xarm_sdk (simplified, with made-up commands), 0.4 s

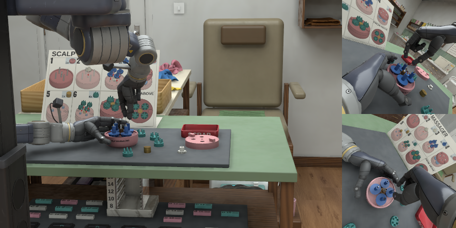R 561 -166 107, 1 0 -100, 84 54 1, 9, tips 15 30 124, 15 64 125, 6 43 74, -10 40 66, -21 39 59. L 539 -137 52, -12 -96 -26, -97 17 -18, 96, tips 15 21 118, 21 -115 119, 4 -115 120, -12 -116 116, -28 -111 97. Base. Camera -1136 -505 485, 97 12 -22, 12 -99 -1
right.set_servo_cartesian([561.2, -166.3, 106.6, 179.6, 0.5, 122.5])
right.set_gripper_position(80)
right.move_thumb(15.1, 29.5, 124.1)
right.move_index(15.1, 63.8, 125.2)
right.move_middle(6.5, 43.3, 74.3)
right.move_ring(-9.6, 40.3, 65.8)
right.move_little(-21.3, 39.1, 59.3)
left.set_servo_cartesian([538.6, -137.3, 51.7, -144.8, -71.8, -133.6])
left.set_gripper_position(850)
left.move_thumb(14.7, 20.6, 117.7)
left.move_index(21.1, -115.0, 119.1)
left.move_middle(4.1, -115.0, 120.5)
left.move_ring(-12.5, -115.5, 116.5)
left.move_little(-27.7, -111.1, 97.5)
base.move(0.0, 0.0, 0.0)

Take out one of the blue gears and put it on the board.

right.set_servo_cartesian([560.7, -168.5, 78.5, 180.1, 0.1, 122.6])
right.set_gripper_position(82)
right.move_thumb(15.3, 30.2, 123.8)
right.move_index(14.8, 64.0, 125.1)
right.move_middle(6.5, 43.6, 73.8)
right.move_little(-21.1, 39.1, 59.4)
left.set_servo_cartesian([538.5, -137.1, 51.8, -144.8, -71.8, -133.6])
left.move_thumb(14.6, 20.8, 117.6)
left.move_index(20.9, -115.1, 118.8)
left.move_ring(-12.4, -115.5, 116.4)
left.move_little(-27.9, -112.3, 96.4)
